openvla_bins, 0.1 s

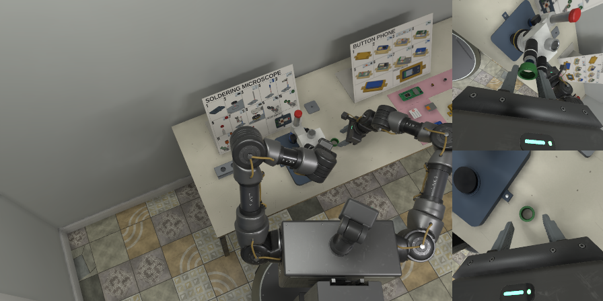R 513 -56 1816, -34 30 89, 27 -88 40, 60. L 341 12 1520, 16 -6 98, 43 -89 -12, 37. Base. Camera 1704, -6 -43 -90

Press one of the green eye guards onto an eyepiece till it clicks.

128 128 128 128 128 128 138 128 128 128 128 128 128 59 128 128 128
